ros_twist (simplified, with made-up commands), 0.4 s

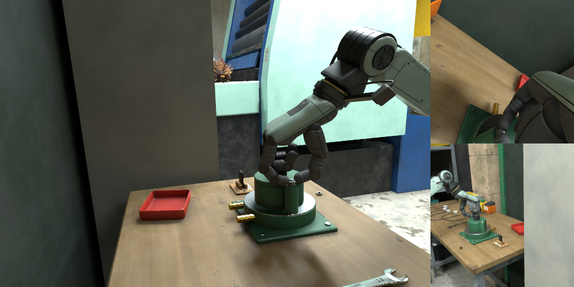R 689 152 914, -2 -10 -100, 98 -21 0, 1, tips 22 41 128, 25 68 131, 8 53 89, -13 48 80. Camera 896 643 1110, -14 -97 -21, -99 15 -5

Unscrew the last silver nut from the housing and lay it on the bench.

twist: {linear: {x: 0.000, y: 0.002, z: -0.002}, angular: {x: -0.01, y: 0.01, z: 0.47}}
gripper: {position: 0.000}
thumb: {thumb_x: 0.003, thumb_y: 0.014, thumb_z: -0.006}
index: {index_x: 0.003, index_y: -0.015, index_z: -0.006}
middle: {middle_x: 0.001, middle_y: 0.000, middle_z: -0.016}
ring: {ring_x: 0.000, ring_y: 0.000, ring_z: -0.017}
